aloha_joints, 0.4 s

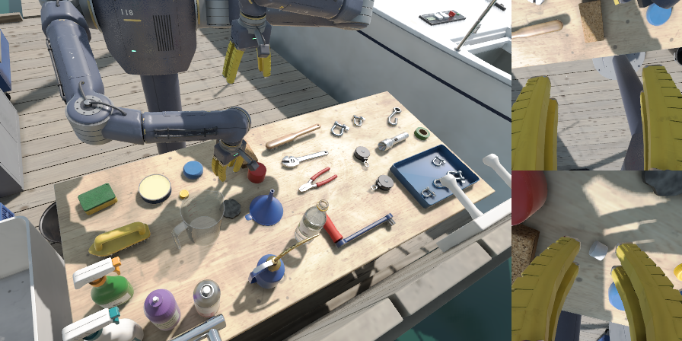R joints 82 -7 -94 82 -128 107 25, 497 183 949, -4 -3 -100, 50 -86 1, 37. L joints 113 54 -79 132 -106 127 -133, 375 254 1241, 2 0 -100, 19 -98 0, 90. Camera 1052 39 1748, -54 24 -80, 25 96 12
[1.979, 0.950, -1.385, 2.308, -1.847, 2.223, -2.313, 0.82, 1.438, -0.122, -1.639, 1.429, -2.243, 1.860, 0.441, 0.34]

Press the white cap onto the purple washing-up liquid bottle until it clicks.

[1.979, 0.950, -1.385, 2.309, -1.847, 2.222, -2.312, 0.82, 1.529, -0.181, -1.737, 1.392, -2.121, 1.828, -0.200, 0.37]
